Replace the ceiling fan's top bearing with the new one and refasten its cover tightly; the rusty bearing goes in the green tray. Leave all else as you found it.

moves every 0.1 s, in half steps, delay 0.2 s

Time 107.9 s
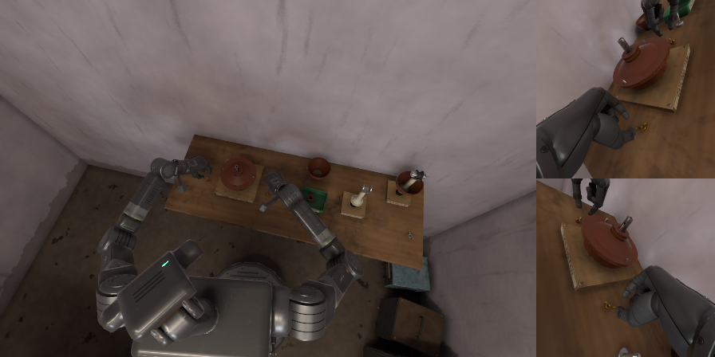C565 R497779363495599512451487586009t515529624i516564625m506544574r490540566l479539560e561749277 L427779380510599508416513447009t515471624i515437625m506457574r490460566l478461560e367742297

R501508498500514500500 L500510498500488500500
R501512498500518500500 L498512499500486500500
R501516496500520500500 L499514496500484500500
R501516496500518500500 L499518496500486500500
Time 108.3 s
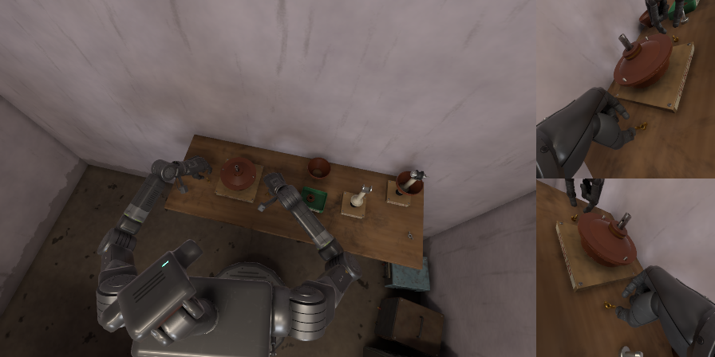C565 R498781363496599513456487589009t515529624i516564625m506544574r490540566l479539560e560750276 L427781381510599509419513442009t515471624i515437625m506457574r490460566l478461560e367743296

R501518498502512500500 L501520496500490500500
R501524498t500503500i500498500 L501522498500494500500t500498500i500501500
R500524498500502498500t500505500i500496500e499502496 L501522498t500496500i500503500
R500522498t500505500i500496500 L500520500t500496500i500503500
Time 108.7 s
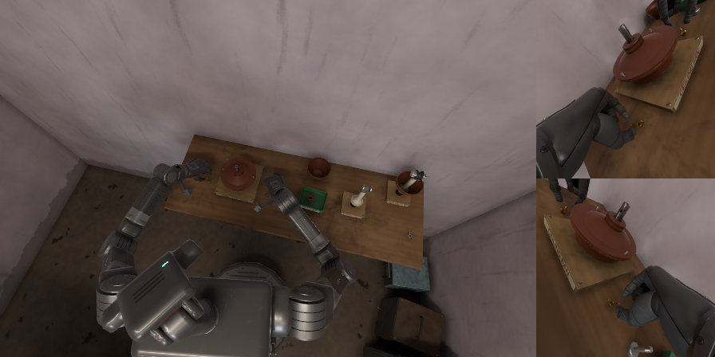C565 R498784363497599513465487593009t515530624i516564625m506544574r490540566l479539560e556753274 L427784380509599510424513436009t515470624i515437625m506457574r490460566l478461560e368745293

Rt500505500i500496500 L500512500t499496500i500504500
R501506498t500504500i501496500 Lt499497500i500504500
Rt500504500i501495500 Lt500497500i501504500
Rt500505500i501495500 Lt500497500i500504500
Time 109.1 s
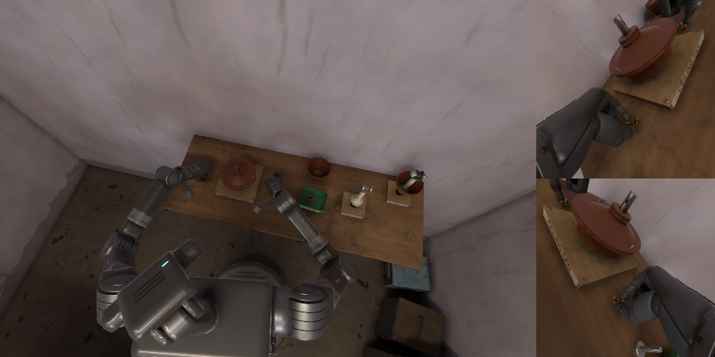C565 R498788363498599513466487593001t515536624i516559625m506544574r490540566l479539560e556753273 L427788380509599510425513435002t515466624i516441625m506457574r490460566l478461560e368746293

Rt500505500i500495500 Lt500496500i500504500
Rt500502500i500497500 Li500504500
Rt500504498i500495498m500500499r500500499 Lt500496500i500504500
Rt501509496i502491496m500500497r500500497l501500497 Lt500499499i500502499
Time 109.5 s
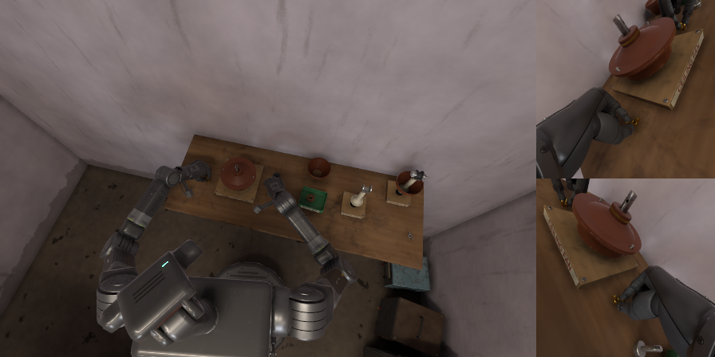C565 R498788363498599513466487593000t515539625i516555626m506544574r490540566l479539560e556753273 L427788380509599510425513435000t515462624i516445626m506457574r490460566l478461560e369746293

Rt501510496i502491496 Lt501495498i501506497m500500498r500500498l501500499
Rt501511496i502491496m500500497r500500497 Lt501491497i502509496m500500497r500500497l501500497
Rt501510497m500500497r500500497l501500497 Lm500500497r500500497
Rm500500497r500500497 Lt501491497m500500497r500500497l501500497
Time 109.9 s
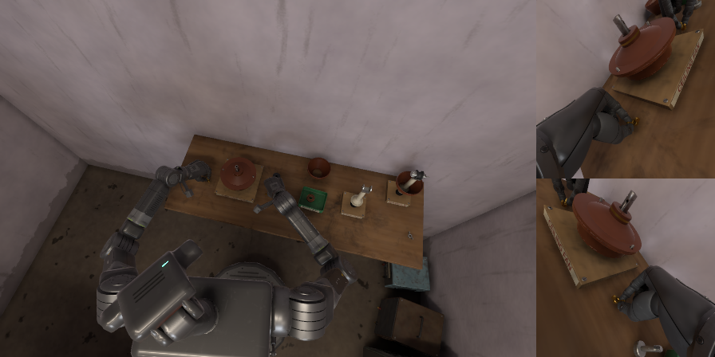C565 R498788363498599513466487593000t515540624i517554625m506544571r490540563l479539557e556753273 L427788380509599510425513435000t515461624i516447625m506457573r490460565l479461559e369746293

Rm500500497r500500497l500500498 Lm500500497r500500497
R500492500i501490497m500500497r500500497l500500498 L501490498m500500497r500500497l500500498
R500482500 L501478498m500500497r500500497l500500498
R500468500t501509497m500500497r500501498l500501498 L500456498
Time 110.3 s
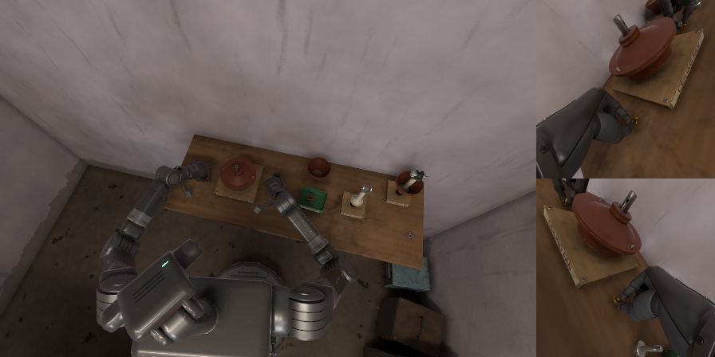C565 R498788363498599513466487593000t515541624i517554625m506544568r490540560l479539554e556753273 L427788380509599510425513435000t515460624i517447625m506457569r490460561l479461556e368746293

R501456498 L500432498m500500497r500499497l500499498
R501442498 L501408498
R500430498m500501498r499501499l500501499 L502390500m500500497l500499498
R498420500 L509396502500506500500
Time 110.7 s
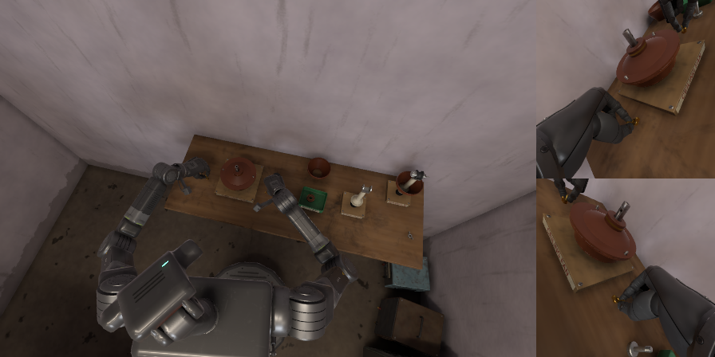C565 R498782363498599513466487593000t515540624i517554626m506544564r491541557l479540552e557752274 L427779380509599510425513435000t515460624i517447625m506456566r490459558l479460553e367744294

R497416503500502500500 L524422505500516500500m500499498r499499499l500499499
R489426507500506500500r500502499l500501499 L536458506500526500500
R479442515500514502500 L541484509500532500500
R470464521500520500500 L541498509500532500500r500498499
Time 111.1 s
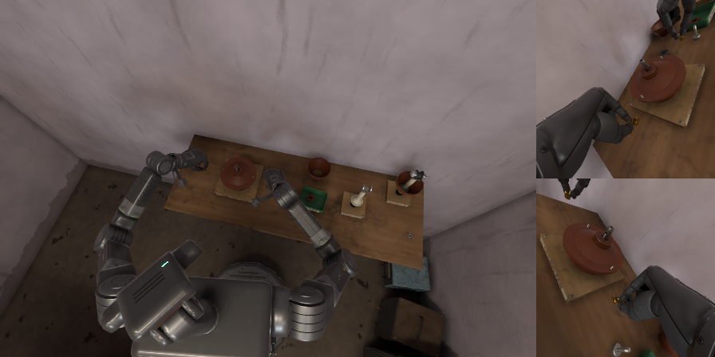C565 R497768363498599513466487593000t515540624i517554626m506545563r490541557l478541551e557749279 L429762381509599510421513440000t515460624i517447625m506456563r490459557l478459551e365738299

R463482527500522500500 L541504507500532500500
R461496528500522500500 L541504507500530500500
R461502528500522500500 L543504506500532500500
R465506525500522500500 L541502509500532500500
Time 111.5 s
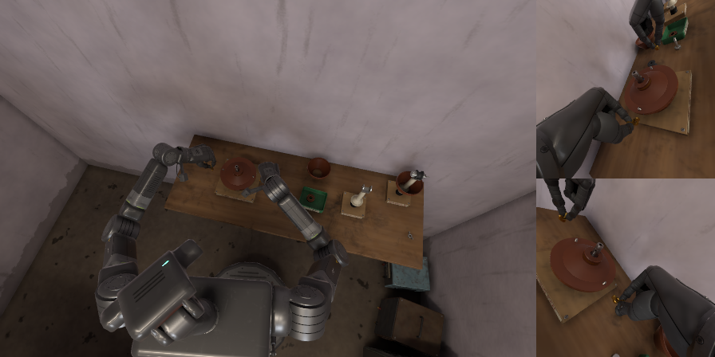C565 R492762368499599513478487597000t515540624i517554626m506545563r490543556l478542550e550749286 L437762383511599508410513458000t515460624i517447625m506455563r490457556l478459551e371736306

R467504524502520500500 L541502509500530500500
R474504521502518500500 L534502506500526500500
R479502515502514500500 L528502504502520500500
R487500507500508500500 L516500500502512500500
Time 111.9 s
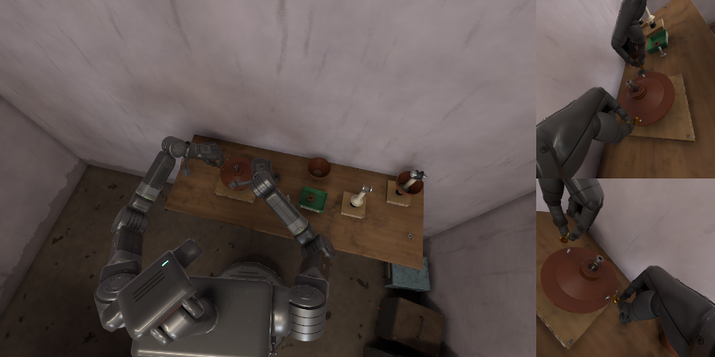C565 R485763373501599513492487599000t515540624i517554626m506545563r490543556l478542550e540750291 L445763385512599505404513477000t515460624i517447625m506455563r490457556l478459551e379734312

R494498501500504500500
hold
hold
R501506498 L500506498
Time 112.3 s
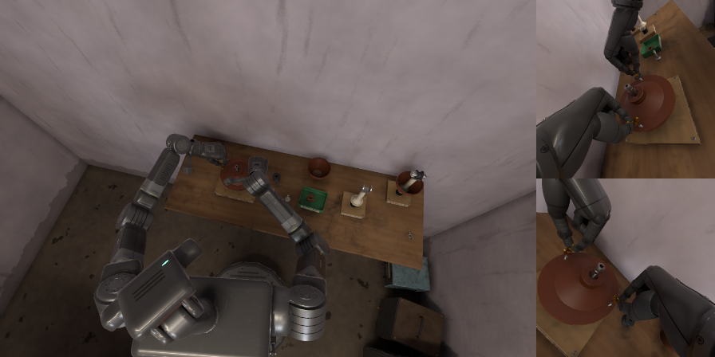C565 R483764375502599513497487599000t515540624i517554626m506545563r490543556l478542550e535750293 L448763385513599505402513484000t515460624i517447625m506455563r490457556l478459551e383732315

R503514495 L500514500t502492497
R503518495 L500518500
R501514498 L500512500
R501510498 L500508498
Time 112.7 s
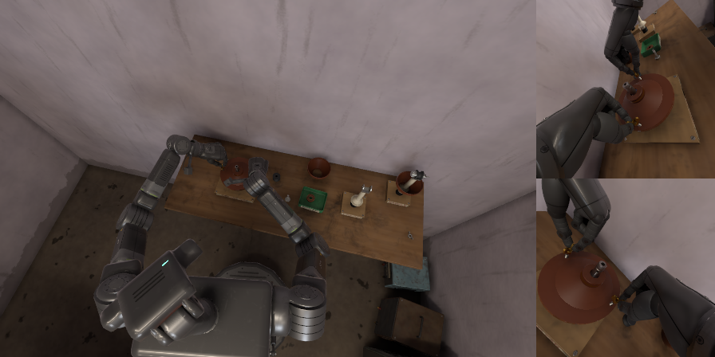C565 R483765375502599513497487599000t515540624i517554626m506545563r490543556l478542550e535750293 L448765385513599505402513484000t515460624i517447625m506455563r490457556l478459551e383733314

R500506498 L500506498
R501502498
R501500498
hold
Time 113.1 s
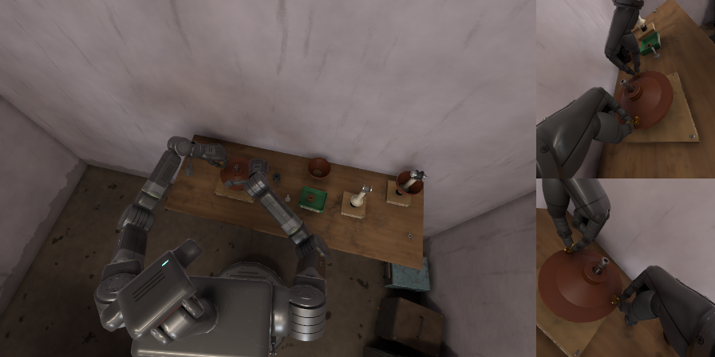C565 R483767375502599513497487599000t515540624i517554626m506545563r490543556l478542550e535751291 L447767385513599505402513484000t516460623i517447625m506455563r490457556l478459551e384734314

hold
R501500496500514500500e500494510 L501498498500514500500
R501500496500528500500e496488517 L504498499500528500500
R501500496500536500500 L506498499498536500500
R501498494500538500500 L506498499500538500500
R501498494500538500500 L505498497500538500500
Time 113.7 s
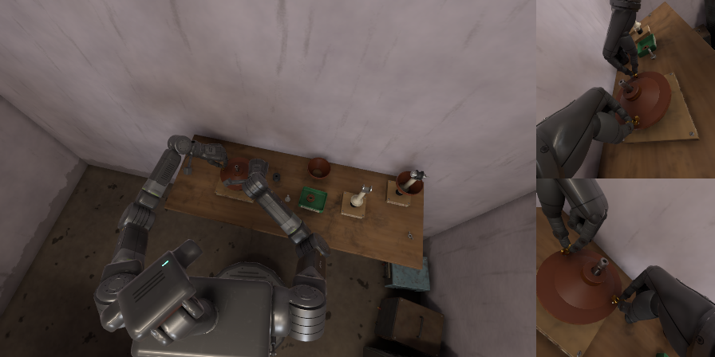C565 R483767374503599513505487599000t515541624i517554626m506545563r490543556l478542550e535750293 L447767385513599504401513491000t516460623i517447625m506455563r490457556l478459551e385732316

R501498494500536500500t502506498i501492497 L505498497500536500500t501494498i501506498
R501500494500524500500t500502499i500497499 L505498497500524500500t500498499i500502499
Rt500499500i500501500 Lt500501500i500499500
Rt500499500i500501500 Lt500501500i500498500
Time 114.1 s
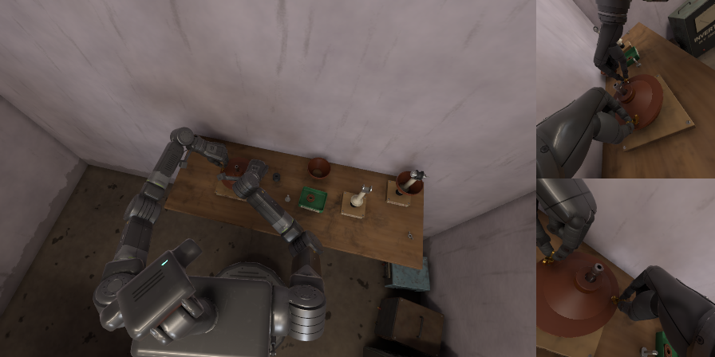C565 R483767374506599512528487595000t515541624i517554626m506545563r490543556l478542550e529751294 L448767385514599500402513515000t516461624i517447625m506455563r490457556l478459551e392727321

R501498498t500498500i500501500 Lt500501500i500498500
Rt500497500i500501499 Lt500502500i500497500
Rt500494500i499505499m500500502r500499501l500499501 Lt500503500i499496500
Ri499506499m500500504r500499502l501497503
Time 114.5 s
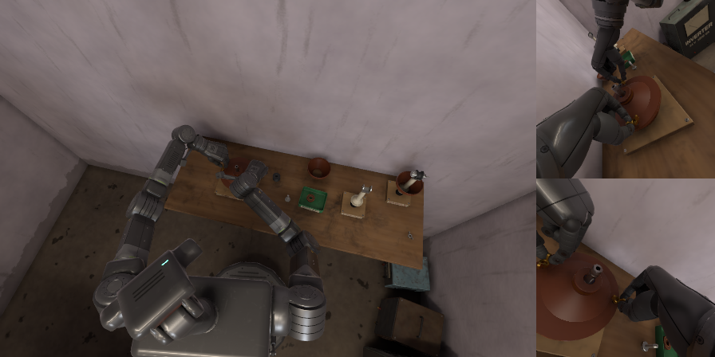C565 R483768373506599512533487593000t515539624i516557626m506545563r490543556l478542550e527751294 L448767385514599499403513520000t516463624i517445625m506455563r490457556l478459551e393725322

Rt500496500i499504500m500500505r500498506l500499504 Lm500500501r500501501l500500501
Rm500499507r500499504l500499503 Li500498500m500501505r500502504
R500496498t500496500i499503500m500500504l501499505 L500496498t499503500i499495500m500501504r500501503l501502505
R501486498t501490500i500508500m500500502r500500502l501499504 L500486498t499509500i499490500m500501507r500501506l500501503
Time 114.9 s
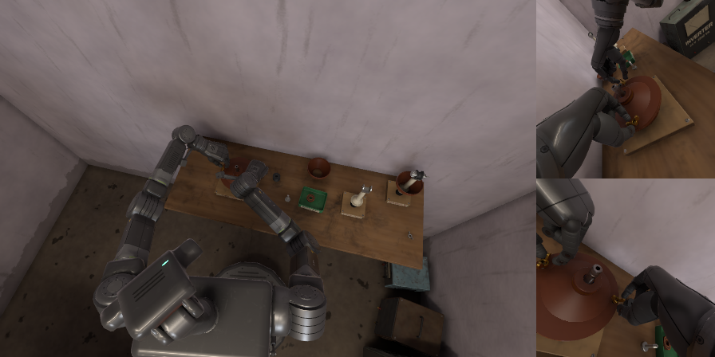C565 R483768373506599512533487594005t515533624i516562625m506545567r490541559l478540553e527751294 L449768385514599499403513520002t516466624i516442625m506455563r490457556l478459551e393725322

R501476498500498500500t501486500i500513500m500500502l501500504 L500476498t499514501i499486501l501502504
R501472498504492501500t500485500i500514500r500500502 L499472496501494496500t500516501i500484501m500499504r500500503l501502503
R503478495506486501500m500500502r500500502 L496478493500488492500t500511500i500489500m500500502r500500502l501501503
R505488495511476502500m500499502r500500502 L491490488501480485500m500500503r500500502
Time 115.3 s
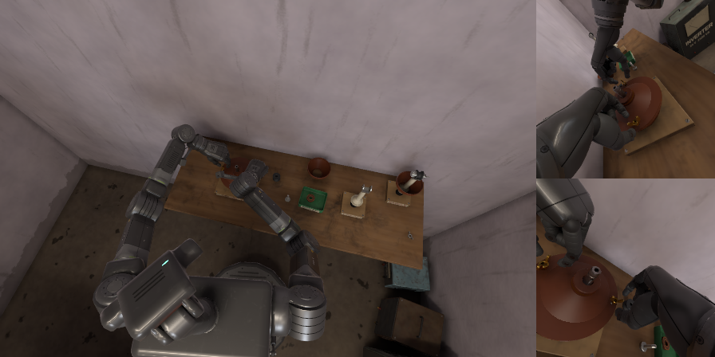C565 R483766373506599512533487594018t515524624i515570625m506544571r490541563l479539558e527750295 L448766385514599500403513520015t515474624i515431625m506457570r490459562l478460556e393725322

R504498493515468503500r500500502e555506479 L490498484500474482500
R506504492517464504500m500500501 L487506480501470477500t500501500r500501501l500499501
R508504492517464504500r500499501 L489508480501468477500r500501501
R508504492517464504500 L489508480501468477500e456546443
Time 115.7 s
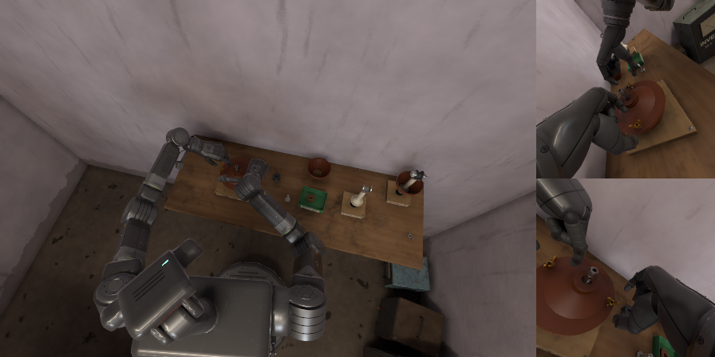C565 R483763373503598518519481596032t515514624i515579625m506543574r490541565l479539560e533751293 L447763384521598502403521509031t515485624i515421625m506457574r490459565l479461559e387730318

R507506494517464502500 L488508482501470477500
R507506494517464502500 L488508482501470477500
R507506494517464504500 L488508482501470477500
R506504492517462504500 L490506484501472479500
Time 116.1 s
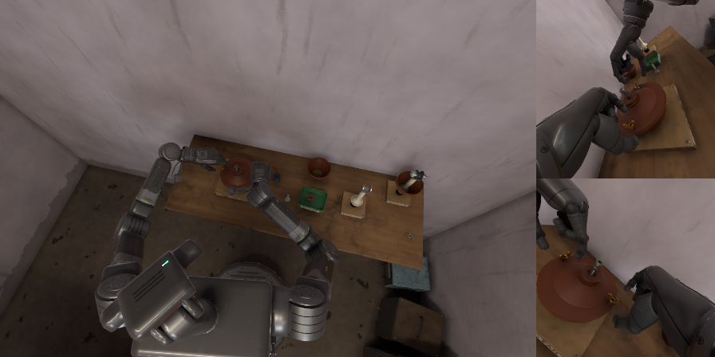C565 R484764372496595529497470595033t515514624i515579625m506544574r490540566l479539560e545751287 L445765381535593508407535489032t515486624i515420625m506457574r490460566l479461559e378739307

R508506492517462504500 L490506486502476481500
R507506494517464504500 L495504489501482485500
R509506494517464504500 L496504491500488492500
R507504494515468503500 L499500496501494496500
